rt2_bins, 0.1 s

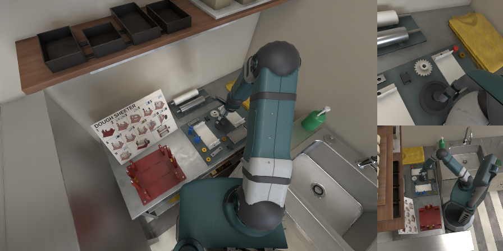R 547 -4 185, -26 35 -90, 77 -49 -41, 50, tips 15 2 125, 15 90 126, 6 44 74. Base. Camera 9 174 971, 53 1 -85, 1 -100 0

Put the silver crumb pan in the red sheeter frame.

0 126 118 123 133 131 105 150 128 131 129 128 130 129 128 128 128 128 128 128
